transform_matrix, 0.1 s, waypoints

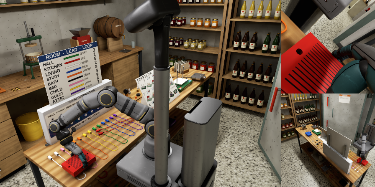R 380 245 47, 0 0 -100, -100 2 0, 81, tips 12 -19 99, 18 93 102, 3 90 104. Base. Camera -387 700 823, 55 -71 -44, -80 -59 -4
matrix: -0.019 -1.000 0.001 0.380 -1.000 0.019 0.002 0.245 -0.002 -0.001 -1.000 0.047; gripper: 0.081; thumb: 0.012 -0.019 0.099; index: 0.018 0.093 0.102; middle: 0.003 0.090 0.104
base: 0.000 0.000 0.000

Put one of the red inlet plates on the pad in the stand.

matrix: -0.261 -0.965 -0.001 0.381 -0.965 0.261 0.000 0.261 0.000 0.001 -1.000 0.076; thumb: 0.012 0.000 0.105; index: 0.018 0.081 0.106; middle: 0.003 0.077 0.105
